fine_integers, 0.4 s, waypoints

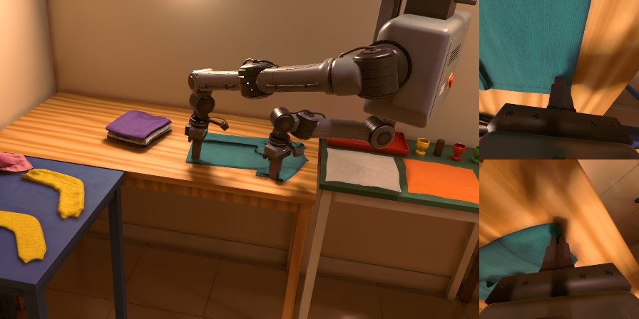R 354 70 815, 2 0 -100, 14 99 0, 4. L 638 142 822, 7 2 -100, -39 92 -1, 0. Base. Camera -258 1356 1628, 45 -76 -47, -84 -54 7
35436,6975,81491,2255,31107,7,404,63775,14212,82232,-6183,30028,64,0,0,0,0

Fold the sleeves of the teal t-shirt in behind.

35385,7050,81278,2294,31116,-83,0,63510,14993,82432,-6504,30339,-744,3600,-10,20,6
